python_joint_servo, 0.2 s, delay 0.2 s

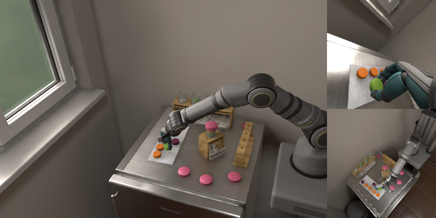R joints -22 45 -13 80 -35 39 81, 615 42 69, 0 0 -100, 73 -68 0, 28, tips 13 17 104, 18 58 106, 3 58 105. Torso joints 574. Base. Camera 176 933 906, 37 -75 -55, -92 -39 -8
arm.servo_j([-0.378, 0.793, -0.230, 1.402, -0.606, 0.685, 1.421])
arm.gripper.move(0.028)
arm.move_thumb(0.013, 0.017, 0.104)
arm.move_index(0.018, 0.058, 0.106)
arm.move_middle(0.003, 0.058, 0.105)
torso.move(0.574)
base.move(0.000, 0.000, 0.000)

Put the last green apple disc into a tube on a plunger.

arm.servo_j([-0.096, 0.646, -0.131, 1.399, -0.516, 0.636, 0.996])
arm.gripper.move(0.014)
arm.move_thumb(0.014, 0.032, 0.101)
arm.move_index(0.018, 0.048, 0.104)
arm.move_middle(0.004, 0.053, 0.104)
